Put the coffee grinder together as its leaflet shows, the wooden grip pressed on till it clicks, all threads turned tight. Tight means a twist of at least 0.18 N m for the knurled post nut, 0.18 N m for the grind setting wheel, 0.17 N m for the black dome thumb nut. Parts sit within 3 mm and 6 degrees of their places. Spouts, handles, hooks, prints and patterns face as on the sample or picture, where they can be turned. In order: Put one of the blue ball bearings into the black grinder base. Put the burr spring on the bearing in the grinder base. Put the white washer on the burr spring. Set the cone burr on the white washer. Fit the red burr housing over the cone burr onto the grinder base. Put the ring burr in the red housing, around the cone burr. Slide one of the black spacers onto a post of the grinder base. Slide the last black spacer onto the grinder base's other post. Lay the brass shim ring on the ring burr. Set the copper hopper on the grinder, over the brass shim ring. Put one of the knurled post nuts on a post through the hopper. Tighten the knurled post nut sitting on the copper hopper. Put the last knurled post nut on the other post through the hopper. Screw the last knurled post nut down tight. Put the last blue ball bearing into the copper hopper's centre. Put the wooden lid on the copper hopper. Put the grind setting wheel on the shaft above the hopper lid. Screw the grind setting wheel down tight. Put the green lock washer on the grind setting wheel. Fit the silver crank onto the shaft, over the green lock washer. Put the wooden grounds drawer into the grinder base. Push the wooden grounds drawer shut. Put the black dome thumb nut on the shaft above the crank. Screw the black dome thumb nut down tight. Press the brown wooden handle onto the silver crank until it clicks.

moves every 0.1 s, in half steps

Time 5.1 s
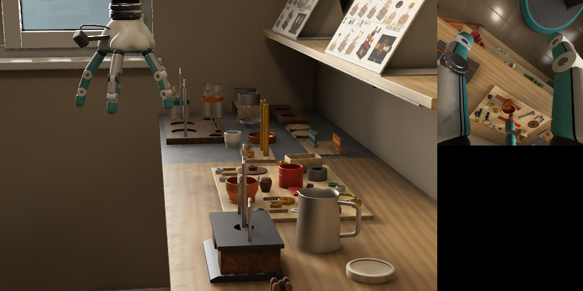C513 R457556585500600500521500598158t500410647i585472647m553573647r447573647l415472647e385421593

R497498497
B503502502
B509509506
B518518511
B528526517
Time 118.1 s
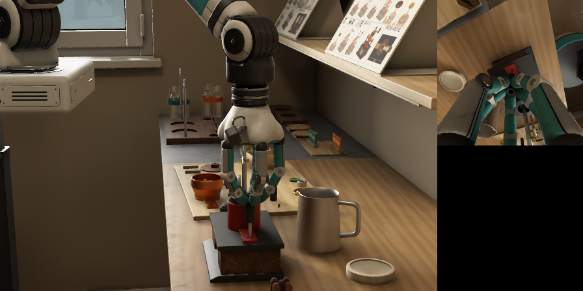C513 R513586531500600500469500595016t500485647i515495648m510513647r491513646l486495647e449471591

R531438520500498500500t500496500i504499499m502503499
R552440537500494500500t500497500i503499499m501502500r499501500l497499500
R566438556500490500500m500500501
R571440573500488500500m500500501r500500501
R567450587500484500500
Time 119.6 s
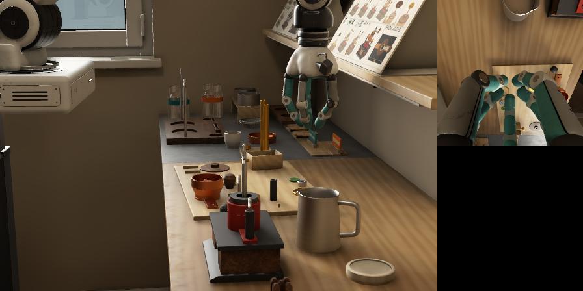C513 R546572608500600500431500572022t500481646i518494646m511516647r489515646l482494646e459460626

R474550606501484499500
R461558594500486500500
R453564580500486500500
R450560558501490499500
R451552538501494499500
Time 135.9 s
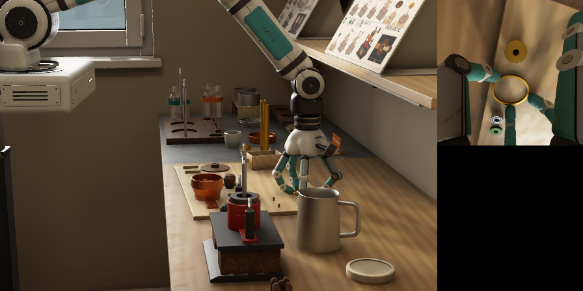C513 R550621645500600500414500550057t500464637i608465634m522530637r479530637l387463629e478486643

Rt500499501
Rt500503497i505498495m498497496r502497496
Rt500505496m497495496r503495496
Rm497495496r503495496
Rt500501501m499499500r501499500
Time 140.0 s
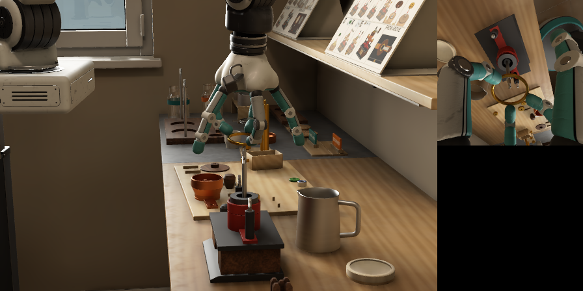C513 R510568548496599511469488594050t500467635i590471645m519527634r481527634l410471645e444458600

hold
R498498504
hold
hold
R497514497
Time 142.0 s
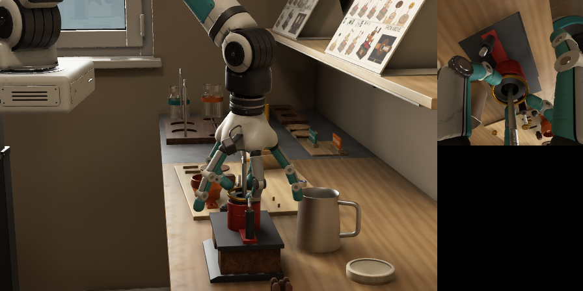C513 R510592549497599510470489595050t500467634i590471645m519527634r480527634l411471645e450468595

R497498505
R497498505
hold
Rm498494498r504494497
hold
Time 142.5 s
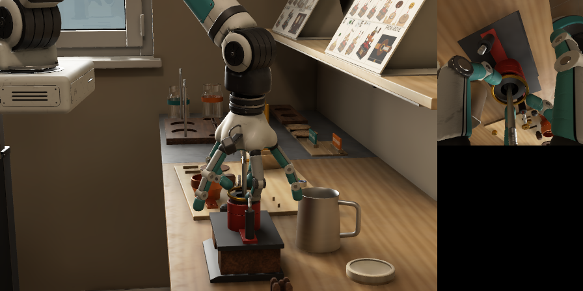C513 R510592549497599510470489595050t500467634i590471645m519527634r481527634l411471645e450468595

hold
R497496503t500505498m499497499r502497499
R497494503t500501500m499500500r499500500
R497494503t500499501m500501501r499500501
R497492503t500499501r499501501
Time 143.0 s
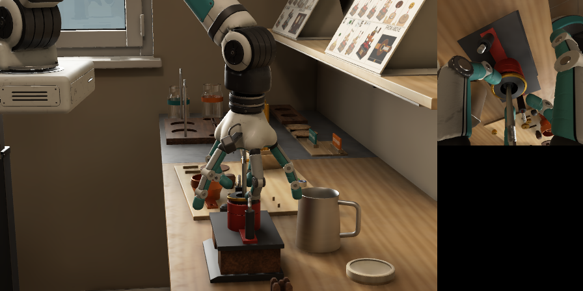C513 R510592549496599511470489595051t500466635i590471645m519527635r480527635l411471645e450468595

R497478503t500499501m501502502r499502502
R499460501499500499500t500499502r499502503
R499436501496500498500t500498503i510497494m503503504r498503504l489497494
R499418501496500498500i516495491l484495491
R499412501496500498500i516495490l484495490
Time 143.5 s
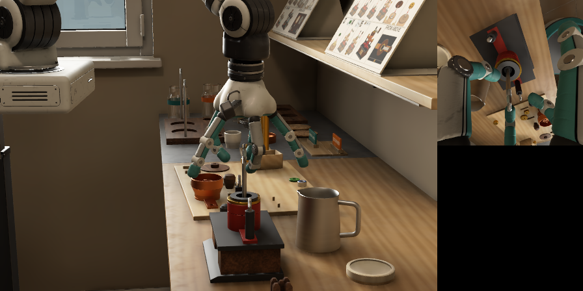C513 R510576549498600508470492595058t500464638i602467638m522530639r478531639l399467639e446461599

R497418503496500498500i512496491l487496490
R499434501i505498496l491497493
R499452501497500500500t500498501i508497493l494498495
R499474501i506498494
Ri503499497l499500499
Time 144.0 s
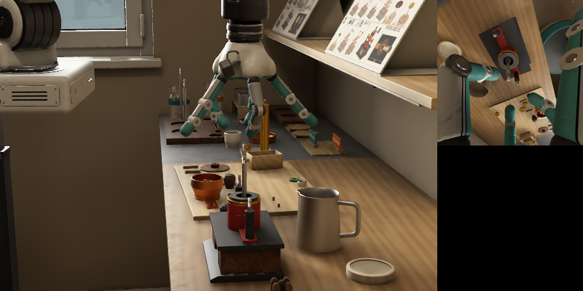C513 R510563550498600505470495595060t500462639i611464631m523531639r478531639l389464631e441454604

Ri502499498l498499498
Ri504499496
Ri503499497
Rl499500499
Rt500498502i500500499m501502502r499502502l501501501
Rt500486507i494502505m508512507r492511507l508503506
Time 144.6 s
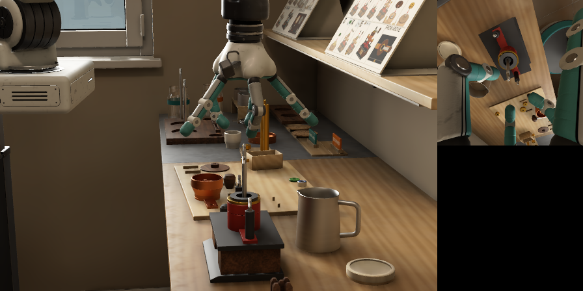C513 R510563549498600505470494595061t500461640i611464631m523531640r477531640l388464630e441454604

Rt500467510i485505511m519526510r482525510l516505512
Rt500459505i480507512m523532506r474535505l521507513
Rt500466499i484505508m522530499r478530499l517505508
Rt500481497m513518497r487518497
Rt500491498
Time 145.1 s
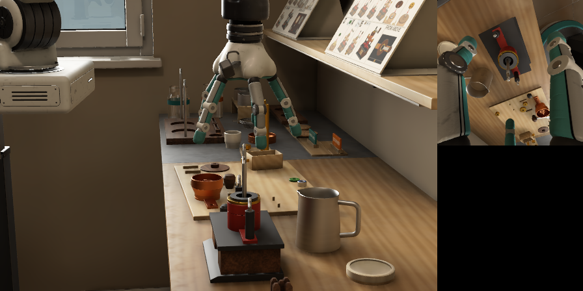C513 R510563549498600505470494595158t500413647i585472648m551570647r449570647l415472648e441454604

Ri500500499
hold
R497496503t500507500i498501500m499498500r501498500l502501500
R496492514500498500500t500511500i495502500m497496500r503495500l505502500
R493488528t500512500i492503500m495493500r505493500l508503500
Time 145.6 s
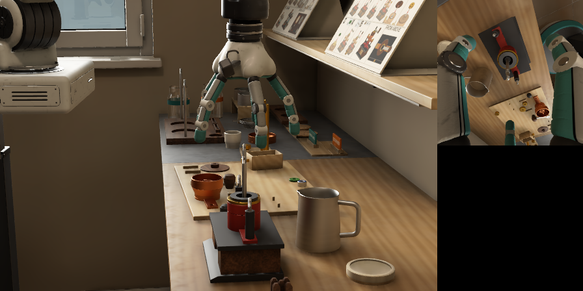C513 R510563551498600505469494595155t500417647i583473647m551570647r449570647l418473647e440454605

R491488541500498500500t500509500i491503500m494492500r506492500l509503500
R487490552500498500500t500506500i491503500m494492500r506492500l510503500
R485494562499496499500t500504500i491503500m494492500r506492500l510503500
R483498571499494499500t500504500i490503500m494492500r506492500l510503500
R483506580500492500500t500505500i490503500m494492500r506492500l510503500
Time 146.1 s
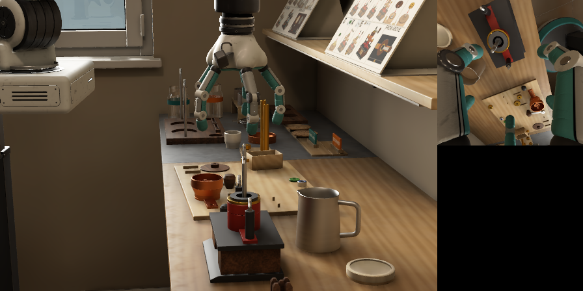C513 R507561565499600504466496594127t500428647i568478647m542557647r458557647l433478647e435447613

R481512584500492500500t500506500i490503500m494492500r506492500l511503500
R483514585499492499500t500507500i490503500m494491500r506492500l511504500
R481516584499490499500t500507500i490503500m494491500r506492500l511504500
R481520584500490500500t500508500i489503500m494491500r507491500l511504500
R481522584500490500500t500508500i489504500m493491500r507491500l505501500
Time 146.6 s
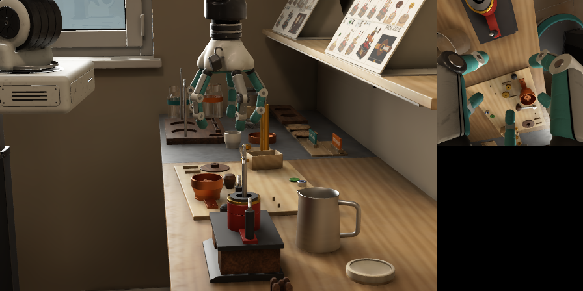C513 R502566589499600503458497591099t500439647i552483647m533544647r467545647l449484647e430442623

R483524583499490499500t500508500i495502500m497496500r503496500l505501500
R483526580499490499500t500508500i496502500m497496500r503496500l504501500
R482530578500490500500t500505500
R482532578500490500500t500505500
R483534577500490497500t500502499i497501499m498498499r502497499l502501499
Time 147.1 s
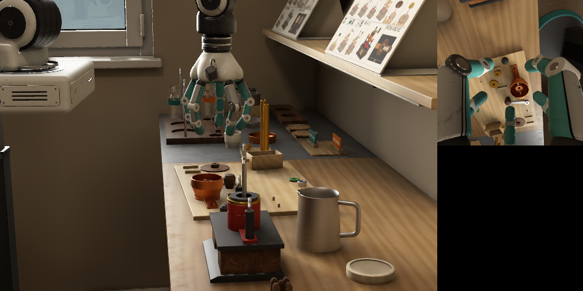C513 R498574611499600501450499586081t500449647i546486647m528538647r472539647l455485647e429440631

R484536576500490497500t500505499i492502498m495494498r505493498l507503498
R483538574500492500500t500503500i500499500m500500499r500500499l500501500
R483540568500494500500i502499500m501502500
R485540559500494500500r498503501l497499501
R489538548500494500500
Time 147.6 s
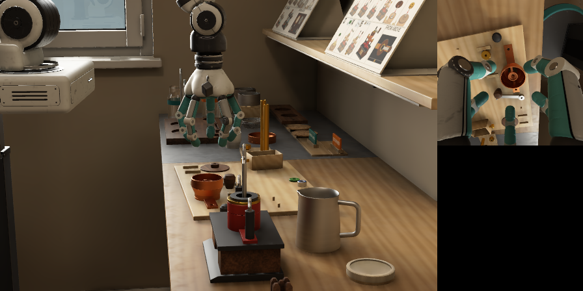C513 R494586631500600500443500582077t500453647i544486646m527537646r473537646l456486647e433442637

R489534536
R491530529501498499500
R495524521
R494520514
R495510507
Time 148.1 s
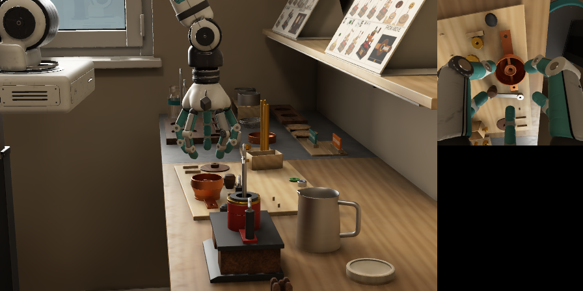C513 R493594639500600500441500581077t500453647i544485646m527538646r473538647l456486647e439444640

R497502500
hold
hold
hold
hold
R499498496
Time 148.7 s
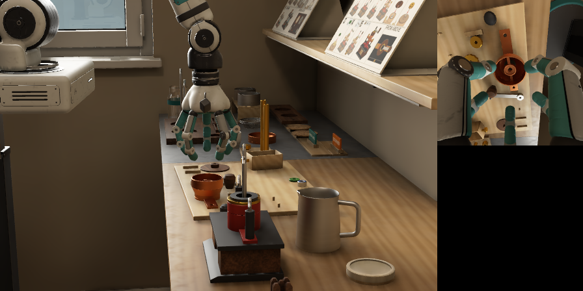C513 R493594639500600500442500581077t500453647i544485646m527538646r473538647l456486647e440445640

hold
hold
R497502497
R497512497
R499524499500498500500
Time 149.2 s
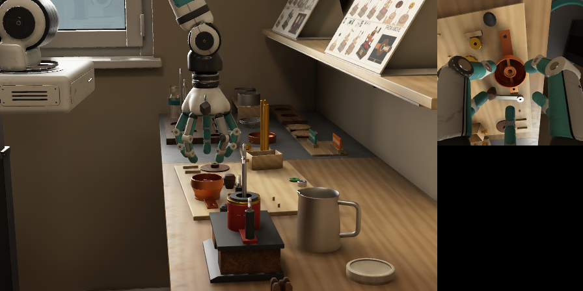C513 R493596638500600500441500581077t500453647i544485646m527538646r473538647l456486647e441445639

R497540500
R497552500
R499550499
R499542499
R496530498
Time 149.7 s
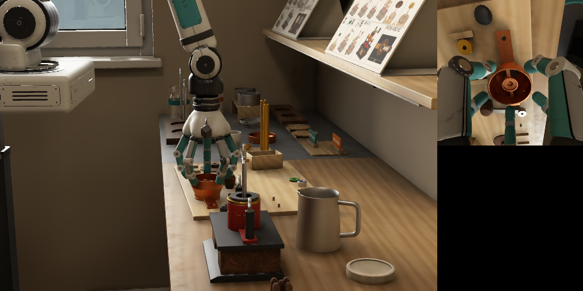C513 R493609639500600500441500581077t500453647i544485646m527538646r473538647l456486647e451452639

R496518498
R499506499
hold
hold
Rt500504500i497501500m499498500r502497500l504501500
Rt500505500i494502500m497495500r503496500l505501500
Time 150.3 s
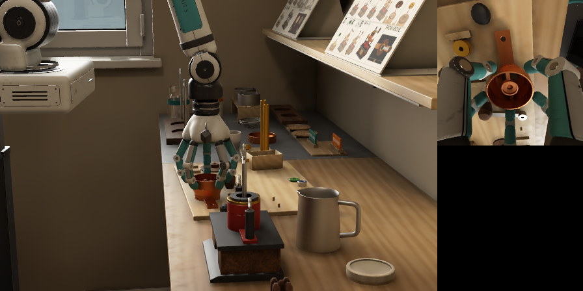C513 R493611639500600500441500581074t500456647i543486646m527537646r474536647l457486647e453454639

Rt500505500i496502500m495492500r503496500l505501500
Rt500501500i496502500m498497500r503496500l505501500
Rt500501500i500500501m500500501r501499500l501500500
Rt500506498i493502498m496494498r505494498l508503498
Rt500512496i486504495m491488495r509488495l514505495
Rt500515495i481506493m488484493r512484493l519506493
hold
Rt500513496r511484494
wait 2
R499482496
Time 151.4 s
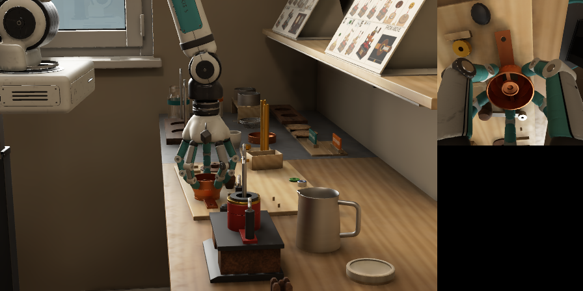C513 R493611639500600500441500581066t500459646i539487646m524533646r476533646l461488646e453454639

R499462490
R501438477
R505422461
R510414440500502500500
R514412426
